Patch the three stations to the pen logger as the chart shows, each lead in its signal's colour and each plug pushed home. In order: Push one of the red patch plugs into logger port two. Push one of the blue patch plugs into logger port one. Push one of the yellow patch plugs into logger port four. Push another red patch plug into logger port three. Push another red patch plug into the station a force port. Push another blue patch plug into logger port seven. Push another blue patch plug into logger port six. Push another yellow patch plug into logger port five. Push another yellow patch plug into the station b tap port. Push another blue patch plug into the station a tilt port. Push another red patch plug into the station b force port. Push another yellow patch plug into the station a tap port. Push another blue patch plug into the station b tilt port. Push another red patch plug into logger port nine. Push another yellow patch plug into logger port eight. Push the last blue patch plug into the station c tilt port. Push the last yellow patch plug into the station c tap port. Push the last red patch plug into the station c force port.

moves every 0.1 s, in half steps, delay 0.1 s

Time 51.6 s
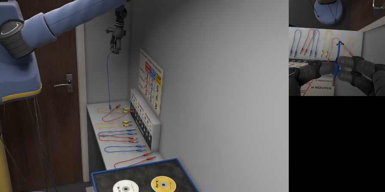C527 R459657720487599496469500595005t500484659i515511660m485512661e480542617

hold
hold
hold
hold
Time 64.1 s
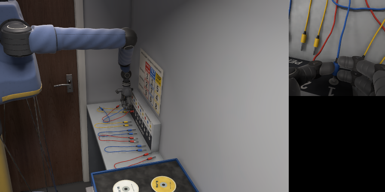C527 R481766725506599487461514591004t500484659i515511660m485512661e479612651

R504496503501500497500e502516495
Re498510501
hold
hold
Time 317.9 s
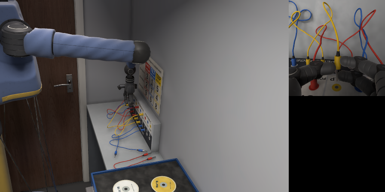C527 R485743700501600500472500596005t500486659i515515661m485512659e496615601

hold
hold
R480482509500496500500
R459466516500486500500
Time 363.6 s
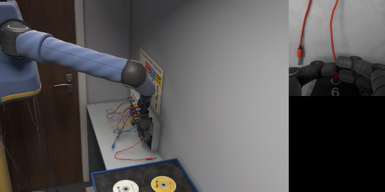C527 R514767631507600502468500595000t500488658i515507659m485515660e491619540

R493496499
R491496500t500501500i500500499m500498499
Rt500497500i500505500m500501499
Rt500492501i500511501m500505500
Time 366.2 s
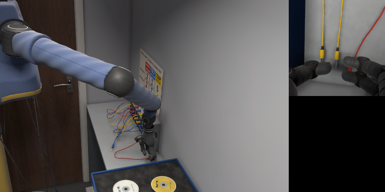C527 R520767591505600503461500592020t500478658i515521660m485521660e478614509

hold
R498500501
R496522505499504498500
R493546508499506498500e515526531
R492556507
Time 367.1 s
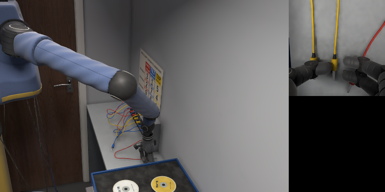C527 R519782592505600502465500593020t500478658i515521660m485521660e481622516

hold
R495500503500494500500
R497500506500488500500t500500501
R497500506500486500500
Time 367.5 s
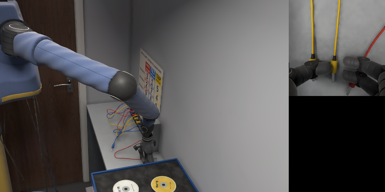C527 R519782593506600502459501591020t500478658i515521660m485521660e481622517

R497502506502484499500
R493506508502484499500
R490508508500486500500t500499501
R493508504
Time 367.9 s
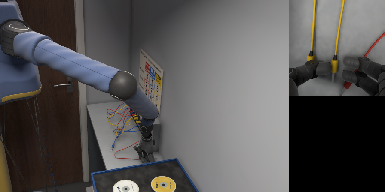C527 R518783594506600502450501587019t500479658i515521660m485520660e482622518

hold
Rt500498501
Rt500505500i500496501m500496501
hold
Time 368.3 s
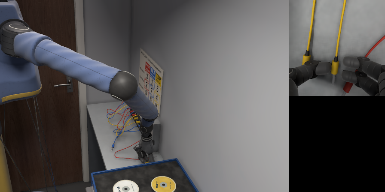C527 R518784594506600503450501586016t500480659i515518659m485518660e482622518

R497496499i500496500m500495500
R498490501t500504500i500496501m500495500
R498490501500498500500i500495501m500495500
R497492502t500499499i500495500m500495500
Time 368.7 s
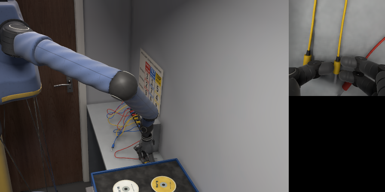C527 R518783594505600503449500586008t500484660i515515661m485514660e482622517

Rt500500499i500499499m500499499
Rt500503498i500498498m500498498
Rt500504498
R497484502t500504498i500498499m500497499
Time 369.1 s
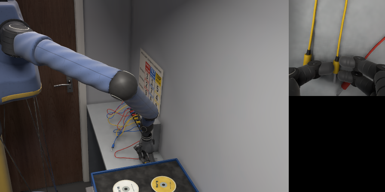C527 R518782594505600503449500586007t500484659i515513660m485513660e482622517

R495462507t500505498i500497499
R493444513498502501500m500496498
R492434518t500506497i500496498m500495497
R489432529499502503500i500495498m500494497
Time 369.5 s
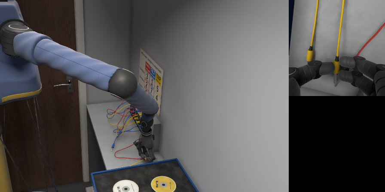C527 R517770597505600502450501586007t500484659i515513660m485513660e481617515

R485432543497504504500
R477444565497506502500t500507496i500494497m500493497
R469464588497510499500e530492559
R463482603496512497500e536504581
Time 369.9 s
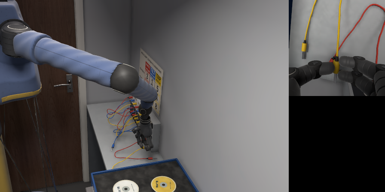C527 R512761610505600501454501589006t500484659i515513660m485513661e485614522

R460494609496512497500t500508495m500493496e536516590
R460504605498512497500t500509495i500493497m500492496e532524594
R464512596498512497500e527524590
R471516576499508498500
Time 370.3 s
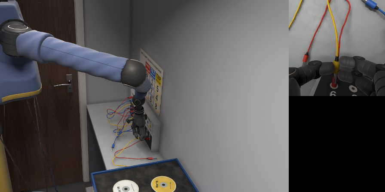C527 R503762635507600498463504593006t500484659i515513661m485513661e492618542

R478520551i500493496
R489516529t500507496i500495497m500494497
R501506513
R506498506
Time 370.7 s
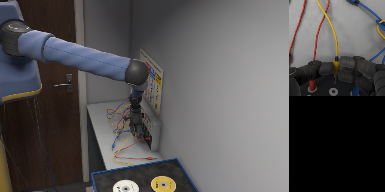C527 R502766640507600498464505593006t500484659i515513661m485513661e494621550

R504496503
R501496502
hold
hold
R509494504499506498500
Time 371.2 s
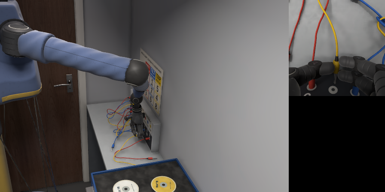C527 R503766640507600498464504593006t500484659i515513661m485513661e494621550

R518494508500510500500
R518494508500506500500
R515496506
R513496507
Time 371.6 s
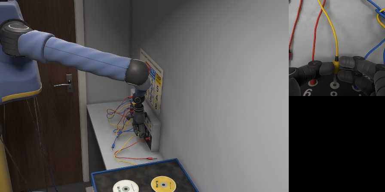C527 R507765642507600497468505595006t500484659i515513661m485513661e494621552

R515496506
R515496506e502498508
R513496507e503496510
R509496504m500493496
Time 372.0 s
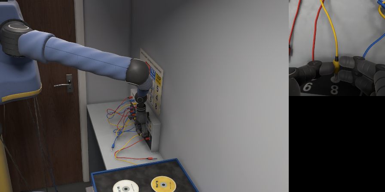C527 R510765643507600498468505595006t500484659i515513660m485513661e494621554

Rt500508495i500494497
Rt500509494i500494496m500492495
hold
Rt500507496i500495498m500494497
Rt500502499i500498499m500498499
Rt500499500i500501500m500501500
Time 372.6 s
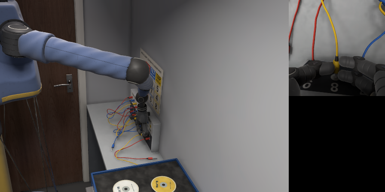C527 R511765643507600498468504595006t500484659i515513660m485513661e495620554

Rt500498500i500502500m500502500
Rt500496500i500504500m500504500
Rt500495500i500505500m500505500
Ri500505500m500508500
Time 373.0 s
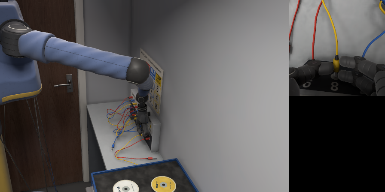C527 R511765643507600498468505595013t500480659i515516660m485515660e495620554

hold
Rm500507501
Rm500505501
R496500500
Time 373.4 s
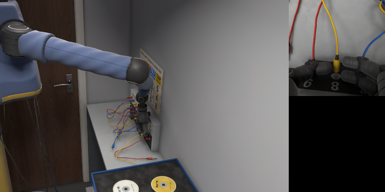C527 R511765643507600498468504595019t500478659i515519661m485520660e495620553

R485502497499502498500t500501500
R472504495
R468506492499500498500m500502501
R471506493499500498500m500501501
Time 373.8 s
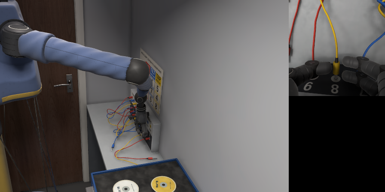C527 R508765642508600499469504595019t500479659i515519661m485521659e494621551

R481506495t500504499i500495499m500498501
Rt500505499m500496500
R496498500i500495500m500495500
Rt500503500i500495500m500495500
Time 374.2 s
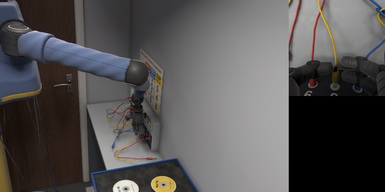C527 R505766641508600498469504595012t500483658i515515660m485519660e494622551

Rt500503500i500495500m500495500
Ri500495500m500495500
Rt500503500i500495500m500495500
Rt500504500i500496500m500495500
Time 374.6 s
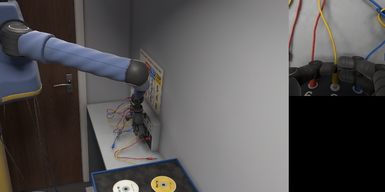C527 R505766641508600498469505595003t500486659i515509660m485513660e494622551

Rt500499500i500500499m500499500
Rt500502499i500498499m500497499
R498498501t500503498i500498499m500496498
hold
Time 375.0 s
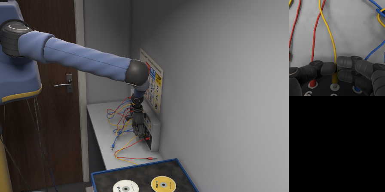C527 R505766641508600498469505595000t500487658i515507659m485512661e494622551

hold
R504496503
R509496504
R515496506
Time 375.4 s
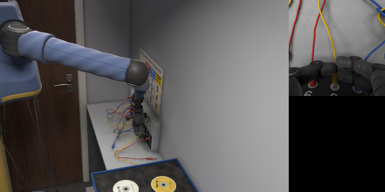C527 R506766641508600498469505595000t500487659i515506659m485513661e494622551

R516496507
R517496506
R521498509
R524498510
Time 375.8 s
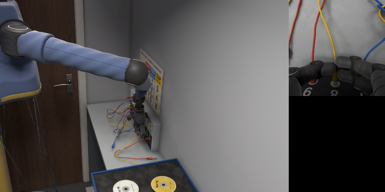C527 R509766642508600498468504595000t500487659i515506659m485512661e494622552

R524500510
R517500506499502498500
hold
R506498503e502496508
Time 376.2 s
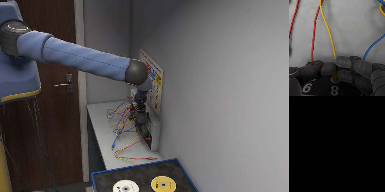C527 R510766643508600499468504595000t500487659i515506659m485512661e494622552

R499498503e502496508
R496500500
R491500500
Rt500500499i500503500m500499498
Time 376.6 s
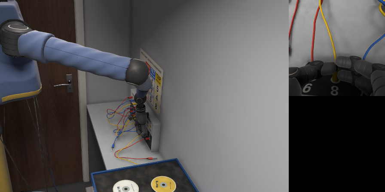C527 R510766643509600499469504595000t500487659i515506659m485512661e494621552

Rt500495500i500509501m500504499
R493500499t500491501i500514501m500508499
Rt500492500m500509500
Rm500509501
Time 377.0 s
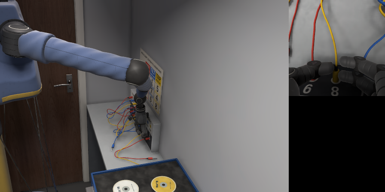C527 R509766642509600499469504595014t500480659i515518660m485515658e494621552

Rm500509502
Rm500509502
R496498505m500509503
R494492506m500510503
R494488506m500510504
